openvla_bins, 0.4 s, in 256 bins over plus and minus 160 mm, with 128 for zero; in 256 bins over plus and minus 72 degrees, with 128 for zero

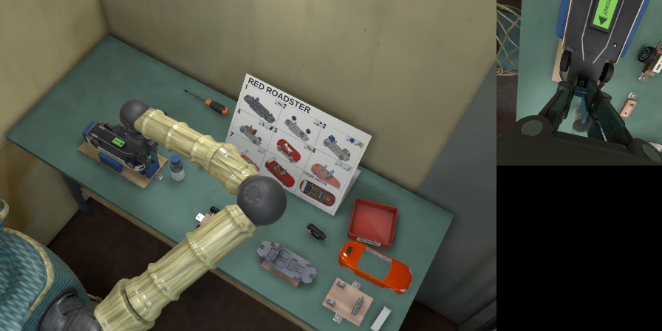R -316 -26 1740, -2 50 87, 54 -73 43, 18. Camera 2355, 1 -50 -87

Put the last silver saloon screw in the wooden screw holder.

129 128 127 128 128 128 19
